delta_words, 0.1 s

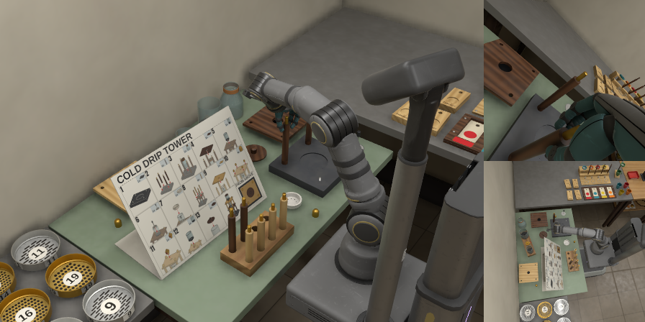R 124 1065 1464, 0 100 0, 76 0 65, 22, tips 13 22 104, 20 57 105, 5 56 105. Base. Camera 1237, 0 63 77, 100 1 0

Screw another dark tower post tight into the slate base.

R right 0 ccw 33 open 3t500498500i500501500m500502500 B500500500
